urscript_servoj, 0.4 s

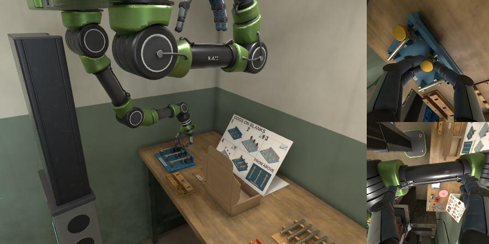R joints 0 78 130 0 112 0, 261 -219 1630, 0 0 -100, 100 0 0, 126, tips 0 -75 146, 12 74 147, -12 74 147. L joints 10 18 69 24 -76 112, 578 296 941, -14 20 -97, 56 -79 -25, 17, tips 0 18 145, 12 -16 146, -12 -16 146. Torso joints 835. Base. Camera -189 -737 1642, 55 74 -39, 80 -60 0
servoj([-0.0057, 1.3599, 2.2770, -0.0049, 1.9524, 0.0024]) # right
rq_move(0) # right
set_thumb([0.000, -0.075, 0.146]) # right
set_index([0.012, 0.074, 0.147]) # right
set_middle([-0.012, 0.074, 0.147]) # right
servoj([0.1741, 0.3205, 1.1969, 0.4146, -1.3341, 1.9484]) # left
rq_move(221) # left
set_thumb([0.000, 0.018, 0.145]) # left
set_index([0.012, -0.016, 0.146]) # left
set_middle([-0.012, -0.016, 0.146]) # left
set_torso([0.835])
set_base([0.000, 0.000, 0.0000])

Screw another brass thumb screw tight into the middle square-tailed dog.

servoj([-0.0053, 1.3599, 2.2781, -0.0046, 1.9516, 0.0022]) # right
servoj([0.1728, 0.3566, 1.1453, 0.3681, -1.7678, 0.9480]) # left
rq_move(251) # left
set_thumb([0.000, 0.004, 0.140]) # left
set_index([0.012, -0.005, 0.142]) # left
set_middle([-0.012, -0.005, 0.143]) # left
set_base([0.000, 0.000, 0.0001])
